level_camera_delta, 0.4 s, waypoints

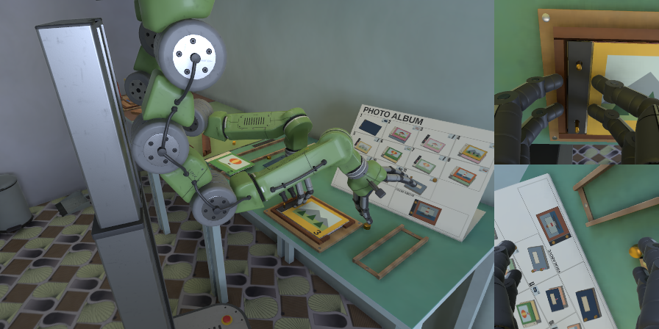R 351 501 741, 65 73 21, -72 68 -12, 126, tips 18 -74 147, 18 74 147, -18 74 146, -18 -74 146. L 121 577 873, 0 100 0, 59 0 -81, 30, tips 18 23 146, 18 -22 146, -18 -23 146, -18 21 146. Base. Camera 611, -2 46 89, 100 5 0

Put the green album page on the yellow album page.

R500500500t500500500i500500499m500499500r500500500 L500499500500500500487t500493497i500512496m500513496r500489496 B500500500
